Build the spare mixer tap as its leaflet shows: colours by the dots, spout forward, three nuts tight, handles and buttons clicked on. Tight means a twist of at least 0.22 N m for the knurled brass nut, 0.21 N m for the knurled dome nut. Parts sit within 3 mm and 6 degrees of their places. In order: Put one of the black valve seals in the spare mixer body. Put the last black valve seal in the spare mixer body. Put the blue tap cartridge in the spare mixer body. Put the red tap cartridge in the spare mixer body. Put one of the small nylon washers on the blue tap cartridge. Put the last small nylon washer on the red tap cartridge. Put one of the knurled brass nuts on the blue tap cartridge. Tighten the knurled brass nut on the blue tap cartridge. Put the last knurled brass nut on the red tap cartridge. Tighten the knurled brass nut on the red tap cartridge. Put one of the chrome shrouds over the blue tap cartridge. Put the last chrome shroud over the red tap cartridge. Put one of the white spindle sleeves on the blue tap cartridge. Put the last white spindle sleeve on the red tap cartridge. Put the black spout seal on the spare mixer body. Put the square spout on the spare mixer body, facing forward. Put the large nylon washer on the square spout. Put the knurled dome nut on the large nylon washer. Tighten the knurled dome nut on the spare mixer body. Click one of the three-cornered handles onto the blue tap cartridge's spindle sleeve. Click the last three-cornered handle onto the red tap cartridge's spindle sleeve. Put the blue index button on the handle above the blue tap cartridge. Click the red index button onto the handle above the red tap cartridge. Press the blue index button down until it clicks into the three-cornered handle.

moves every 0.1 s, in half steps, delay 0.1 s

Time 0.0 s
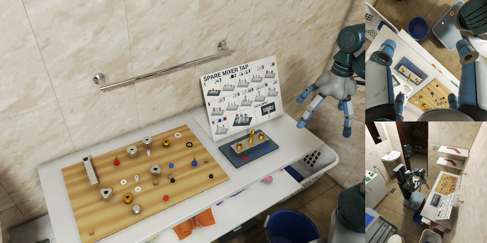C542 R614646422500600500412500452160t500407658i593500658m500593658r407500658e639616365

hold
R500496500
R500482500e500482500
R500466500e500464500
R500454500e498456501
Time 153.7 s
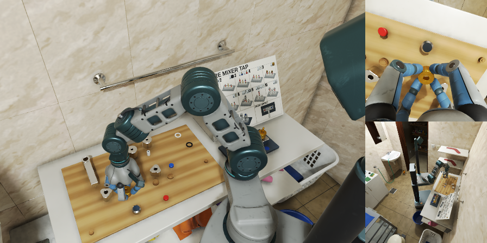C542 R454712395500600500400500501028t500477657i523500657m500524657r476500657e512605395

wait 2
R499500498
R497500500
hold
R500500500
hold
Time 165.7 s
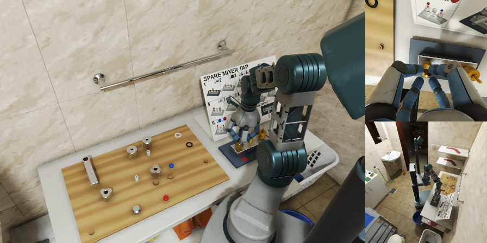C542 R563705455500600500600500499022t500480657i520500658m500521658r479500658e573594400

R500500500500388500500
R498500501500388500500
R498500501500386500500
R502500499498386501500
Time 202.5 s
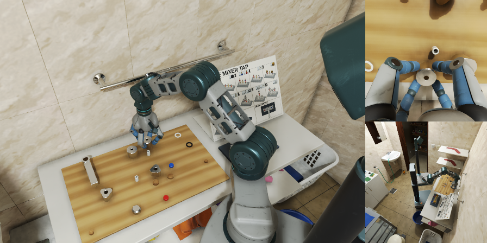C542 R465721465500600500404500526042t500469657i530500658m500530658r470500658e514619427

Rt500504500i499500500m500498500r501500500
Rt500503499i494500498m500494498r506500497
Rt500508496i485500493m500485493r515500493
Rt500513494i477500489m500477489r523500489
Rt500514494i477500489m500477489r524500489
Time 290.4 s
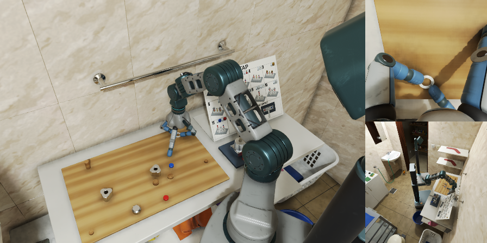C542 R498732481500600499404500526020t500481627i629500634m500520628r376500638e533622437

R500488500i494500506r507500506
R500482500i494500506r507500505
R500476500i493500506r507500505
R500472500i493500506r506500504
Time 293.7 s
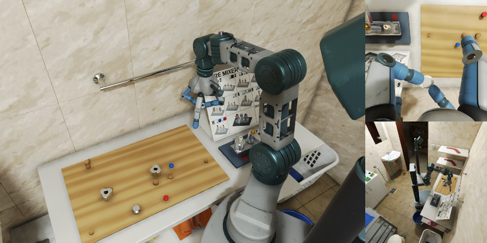C542 R524673462500600500404500526019t500482627i602500654m500520628r398500654e564595403

R607496504
R608498503
R606506502
R604518501
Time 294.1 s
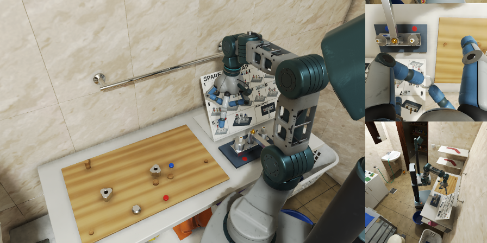C542 R547672463500600500404500526019t500482627i602500654m500520628r398500654e575595397

R598536503
R588554502
R571572503
R553582501
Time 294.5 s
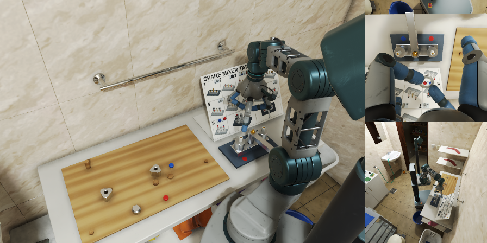C542 R568680463500600500403500526019t500482627i602500654m500520628r398500654e581595395

R534582500
R517574500
R507560500
R503544500
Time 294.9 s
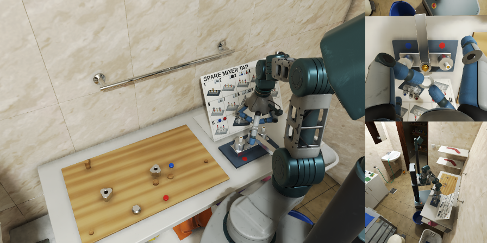C542 R576697463500600499403500526019t500482627i602500654m500520628r398500654e583597401

R502526499
hold
hold
hold
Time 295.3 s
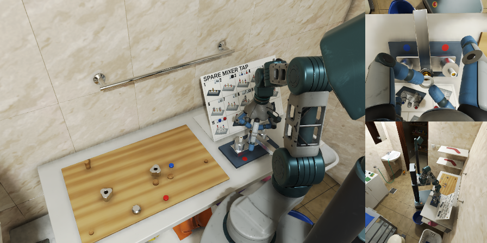C542 R577703463500600500404500526019t500482627i602500654m500520628r398500654e583598404

hold
R498506501
R498512501
R500514500
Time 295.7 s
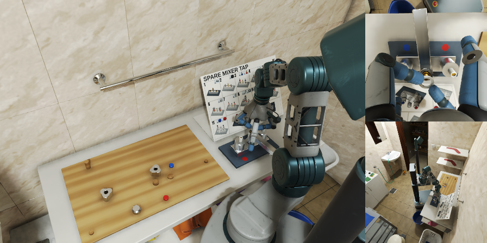C542 R577704463500600500404500526019t500482627i602500654m500520628r398500654e583598404

R500510500t500502499m500495496e507506502
R500510500
R500508500
R500508500
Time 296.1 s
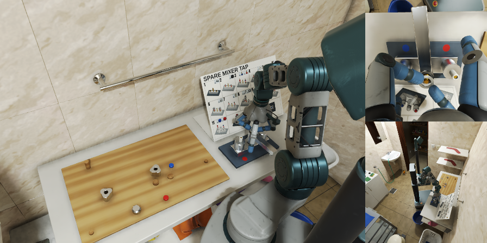C542 R577706463500600500404500527019t500481628i602500654m500520628r398500654e583599405

R500504500
R502506499
R500510500
hold
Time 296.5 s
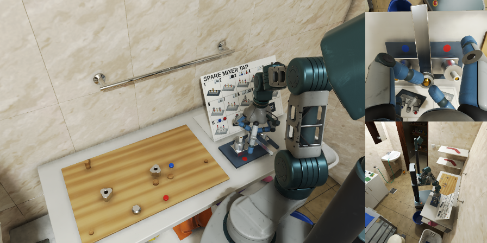C542 R577708463500600500404500526019t500481628i602500654m500520627r398500654e583599406

R500504500
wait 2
Rt500502499m500497498
Rt500501499m500499499
Rt500499500m500501500
Rt500496500m500503500
Rt500494500m500506500
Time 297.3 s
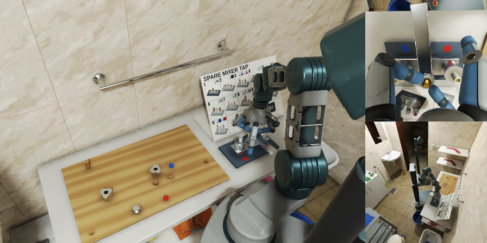C542 R577708463500600500404500526020t500481628i602500654m500520627r398500654e583599406

Rt500490500i511500494m500510500r489500493
Ri514500491m500507500r486500491
Rt500496500i514500490r486500490
Ri511500492r488500491
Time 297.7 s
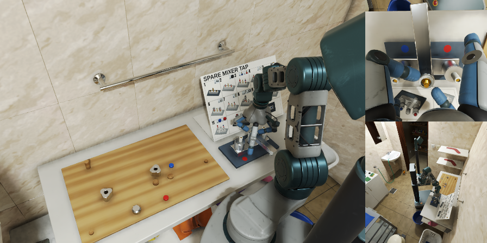C542 R577709463500600500404500526038t500471628i610500649m500528627r390500649e583599407

Ri509500493r491500493
R499498498i506500495r494500495
R499492498
R500484500i502500498
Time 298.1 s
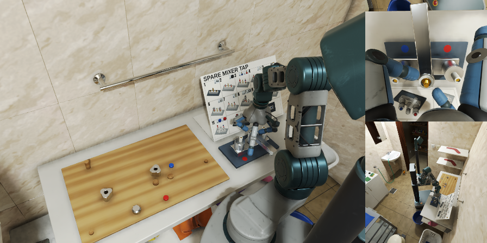C542 R577708463500600500404500526040t500471628i622500640m500529628r377500640e583599406

R500474503r499500499
R500466500
R499466498
R500468500
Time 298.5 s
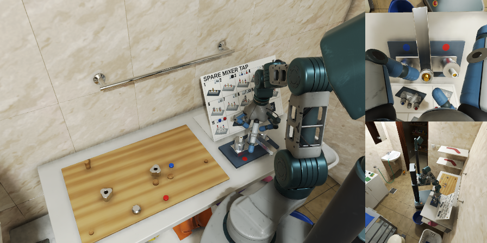C542 R577703463500600500404500526040t500471628i624500638m500529628r376500639e583598404

R500480500
hold
hold
hold
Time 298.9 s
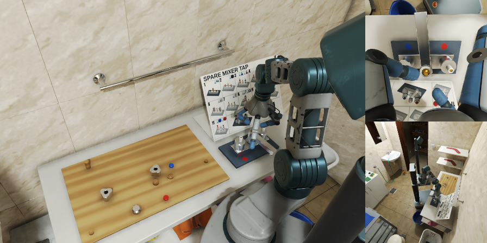C542 R577699463500600500404500526040t500471628i624500638m500529628r376500638e584597401

Rt500498504i499500501m500502504r501500501
Rt500486518i492500507m500515519r508500507
Rt500467528i481500514m500538530r519500514
Rt500449524i474500516m500552525r526500516
Rt500453510i477500512m500544512r523500512
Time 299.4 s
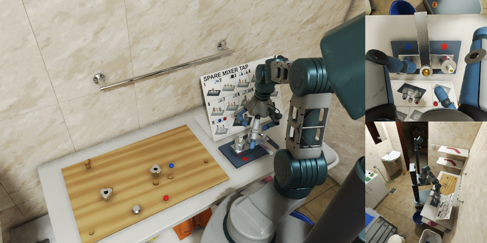C542 R577699463500600500404500526071t500455647i616500645m500544646r384500645e584597402

Ri486500507r514500507
Rt500488498m500515498r506500503
hold
hold
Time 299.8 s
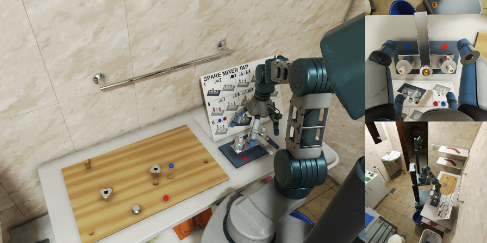C542 R577699463500600500404500526160t500408657i594500657m500589658r406500657e584597402

R490486493t500513500i488500500m500488500r512500500
R477474485t500513500i488500500m500488500
R453478470t500511500i489500500m500489500r511500500
R434494454t500511499i490500499m500490499r510500499
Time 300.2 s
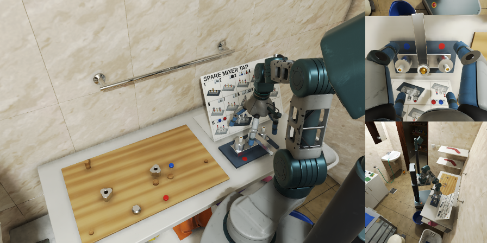C542 R574696462500600500404500526148t500417658i585500658m500584658r415500658e583596399

R417504444t500512500i490500500m500489500r511500500
R411508439t500512500i490500500m500489500r511500500
R408510436t500513500i489500500m500488500r511500500
R408512436t500512500i489500500m500489500r511500500
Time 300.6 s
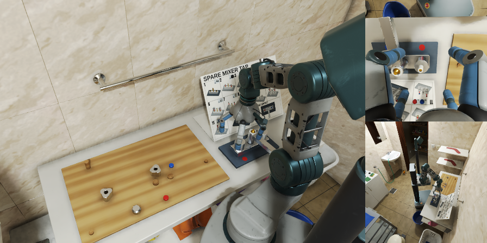C542 R558696451500600500404500527122t500431657i573500658m500572658r427500658e580594392

R408512436t500512500i490500500m500489500r511500500
R407512437t500512500i489500500m500488500r511500500
R410510437t500512500i489500500m500488500r511500500
R410510437t500512500i489500500m500488500r512500500
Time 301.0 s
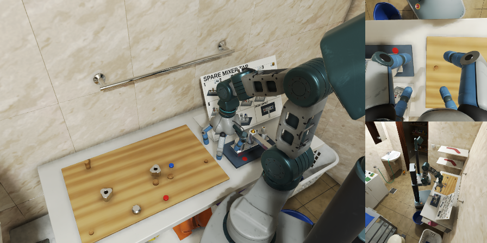C542 R539699437501600500404500527093t500446657i561500658m500558658r440500658e576594390

R410512437t500512500i488500500m500488500r512500500
R407512437t500512500i488500500m500488500r512500500
R407510437t500511500i487500500m500487500r513500500
R410510437t500505500i487500500m500487500r513500500
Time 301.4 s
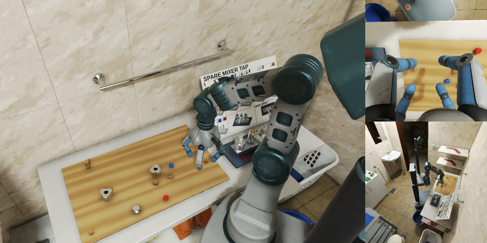C542 R519701424501600500404500527063t500462658i547500658m500544658r454500658e569594393

R410510437t500504500i487500500m500494500r511500500
R408510438i493500500m500494500
R408512436i496500499m500496499r504500499e428512503
R408512436m500497500
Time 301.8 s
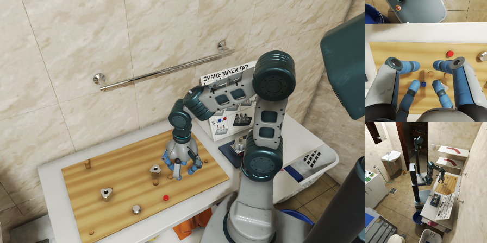C542 R500703410501600500404501527045t500469658i532500658m500533658r468500658e554594397

R411512436i499500500m500499500
R406510440i499500500
R410512442
R419512443
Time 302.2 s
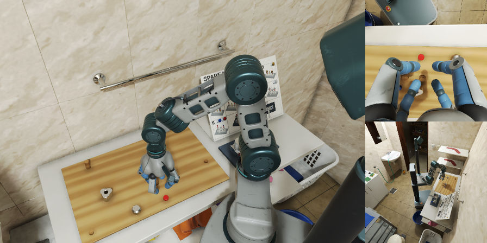C542 R480706397501600500404501527042t500469658i531500658m500530658r470500657e537597396

R429516450
R445522461
R465526476
R482526489
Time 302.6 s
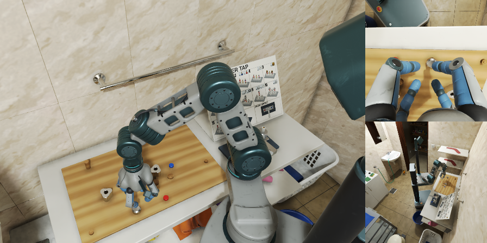C542 R465710386501600500404501527042t500470658i531500658m500530658r470500657e521601393

R494516495
R499506498
hold
hold
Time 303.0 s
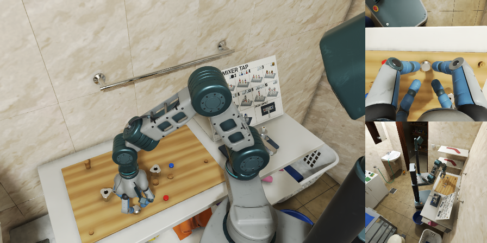C542 R462713384500600500404500526042t500470658i531500658m500530658r470500657e517603392

hold
R500508500
R500516500
R501520502
R503520500
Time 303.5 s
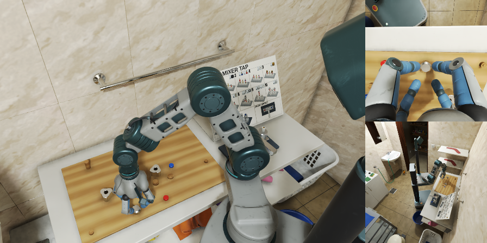C542 R462715385500600500404500526042t500470658i531500658m500530658r470500657e517603392

R502522499
R500524500
R498524501
R500522500
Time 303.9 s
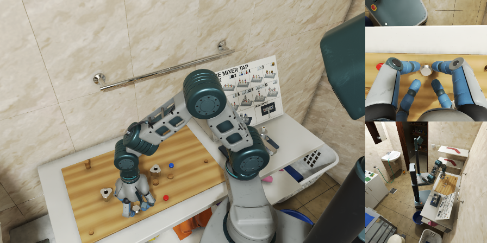C542 R462720385500600500404500526042t500470658i531500658m500530658r470500657e514605391

R500518500
R500516500
hold
hold
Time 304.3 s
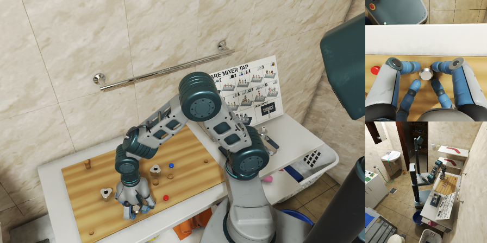C542 R462724385500600500404500526042t500470658i531500658m500530658r470500657e511606391

hold
R502500499
Rt500505500i495500500m500495500r504500500
R500500500
Rt500505500i495500500m500495500
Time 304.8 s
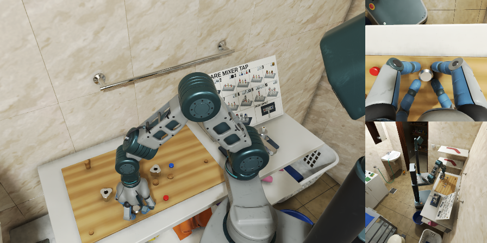C542 R462724384500600500404500526037t500472658i528500658m500528658r471500657e511606391

Rt500505500i495500500m500495500r504500501
Rt500503500i495500500m500495500r504500501
Rt500499500i498500500m500494500r505500500
Ri500500499m500500499r506500499
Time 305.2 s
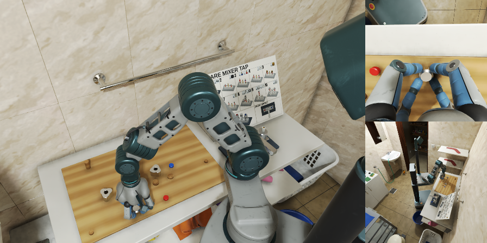C542 R462724385500600500404500526029t500476658i524500658m500524658r475500658e511606391

R500494500t500506498i493500497m500493497r506500497
R500488500t500512495i484500493m500485492r514500493
R500480500t500513495i481500492m500482492r516500492
R500476500m500482492r516500492
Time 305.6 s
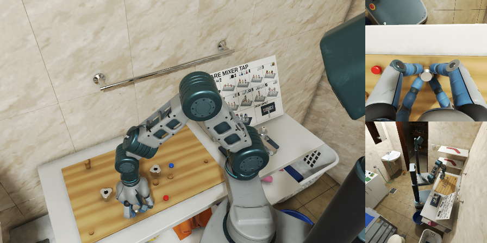C542 R462723385500600500404500526027t500477657i524500657m500523657r478500657e512606391

R502472499
R500472500t500512495i481500491m500481491r518500491
R500472500t500514494i478500489m500478489r520500490
R500474500t500515492i476500487m500476487r522500488
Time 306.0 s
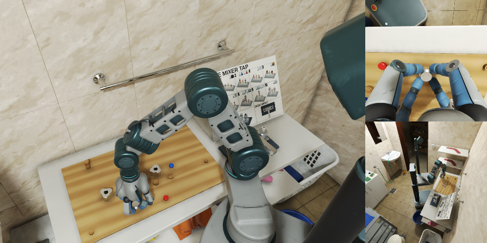C542 R462717385500600500404500526026t500477657i523500658m500522658r478500657e515604391

R500484500t500515493
hold
hold
hold
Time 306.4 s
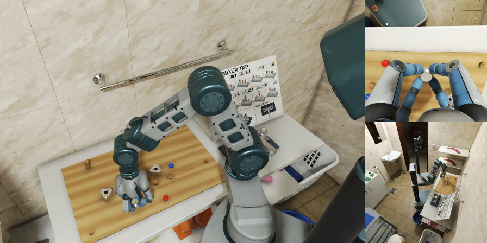C542 R462714385500600500404500526026t500478657i523500657m500522657r478500657e517602392

R517496510e518500504
R535492524e540492511
R555486539e553486516
R570484548e567482518
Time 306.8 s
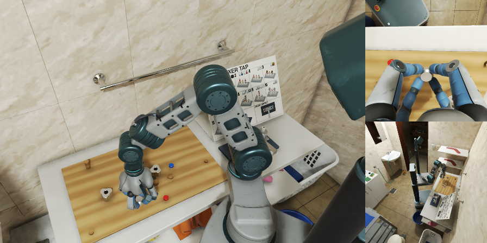C542 R467713388500600500404500526026t500478657i523500657m500522657r478500657e521602393

R580484556
R588482560
R589480561
R589480564
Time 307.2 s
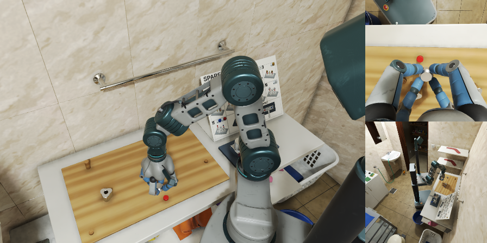C542 R485709400499600500404500526026t500478657i523500657m500522657r478500657e537598396

R589480564i476501487m499476487r522501488
R589482561i476501487m499476487r522501488
R589482561i476501487m499476487r521501488
R589480561i476501487m499476487r521501488
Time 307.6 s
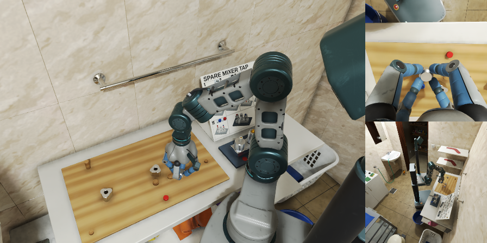C542 R504705413499600500404499526026t500478657i523500657m500522657r478500657e555595397

R590480563i476501488m499476487r521501489
R590482563i476502487m499476487r521502489
R589482561i476502487m499476487r521502489
R589482561i476502487m499476487r521502489
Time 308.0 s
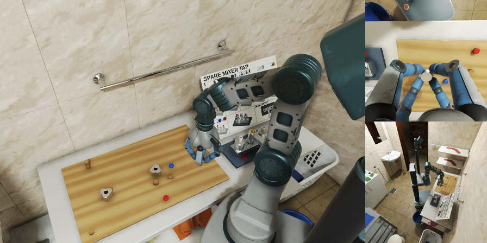C542 R523701426499600499404500526026t500478657i523500657m500522657r478500657e569594393

R588480562i476502487m499476487r521502489
R588480562i476502487m499476487r521502489
R588480562i476502487m499476487r521502489
R589482561i476502487m499476487r521502489
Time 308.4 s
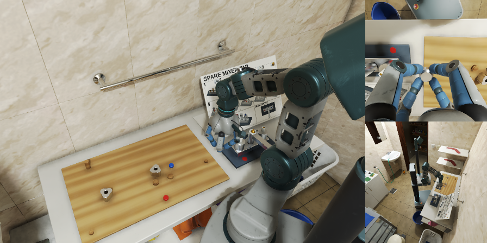C542 R542697440499600499404500526026t500478657i523500657m500522657r478500657e577594390

R589482561i476502487m499476487r521502489
R588482562i476502487m499476487r521502489e519504516
R586482561i476502487m499476487r521502489
R583484556i476502487m499476487r521502489
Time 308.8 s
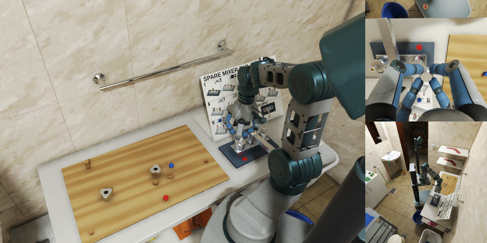C542 R561693453500600499404500526026t500478657i523500657m500522657r478500657e580594392

R570492548i476502487m498476487r521502489
R555502542i476502487m498476487r521502489
R537514527i476502487m498476487r521503489
R521520515i476503487m498476487r521503489
